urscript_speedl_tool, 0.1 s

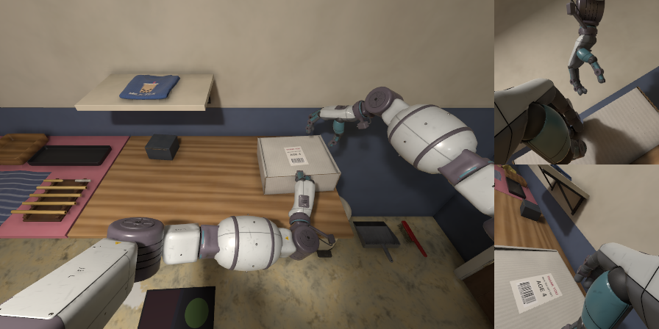R 293 522 726, -13 98 16, -71 -21 68, 79, tips 22 8 153, 30 108 155, 5 108 154. L 208 638 568, 9 52 85, -6 85 -52, 14, tips 21 -41 153, 30 -76 155, 6 -75 155. Base. Head 0 43. Camera 1503, 0 68 73, 100 0 0

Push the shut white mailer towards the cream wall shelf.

speedl(in_tool([-0.004, -0.155, -0.071, -0.27, -0.06, 0.22]), a=5) # right
rq_move(83) # right
set_thumb([0.000, 0.000, 0.000]) # right
set_index([0.000, 0.000, 0.000]) # right
set_middle([0.000, 0.000, 0.000]) # right
speedl(in_tool([0.000, 0.000, 0.000, 0.00, 0.00, 0.00]), a=5) # left
rq_move(224) # left
set_thumb([0.000, 0.000, 0.000]) # left
set_index([0.000, 0.000, 0.000]) # left
set_middle([0.000, 0.000, 0.000]) # left
set_base([0.000, 0.000, 0.00])
set_head([0.00, 0.00])
